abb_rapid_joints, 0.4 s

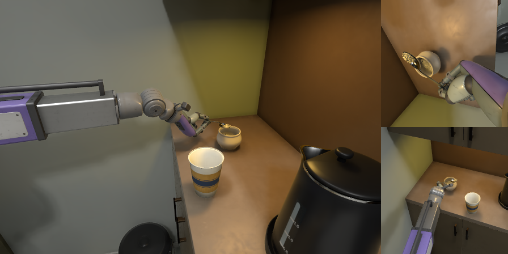R joints 16 87 149 18 -38 145, 852 -194 91, 100 8 -4, -3 -17 -99, 0, tips 15 40 122, 23 52 120, 6 52 123, -8 29 64, -17 31 56. Torso joints 651. Camera 389 -696 422, 54 70 -46, 78 -62 -2
MoveAbsJ [16.4,87.1,149.5,17.7,-37.9,145.1], vmax, fine, tool0;
g_MoveTo 0.0;
Set_thumb [14.9,40.3,121.8];
Set_index [23.5,51.6,120.2];
Set_middle [6.5,52.4,122.7];
Set_ring [-8.2,28.5,64.1];
Set_little [-17.4,30.6,56.4];
Set_torso [650.5];

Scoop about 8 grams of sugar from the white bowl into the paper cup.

MoveAbsJ [20.9,88.9,115.0,26.0,-42.9,134.7], vmax, fine, tool0;
g_MoveTo 0.4;
Set_thumb [16.2,49.2,118.5];
Set_index [22.3,46.5,118.2];
Set_middle [6.0,48.0,120.3];
Set_ring [-8.6,28.8,63.2];
Set_little [-16.6,30.8,57.4];
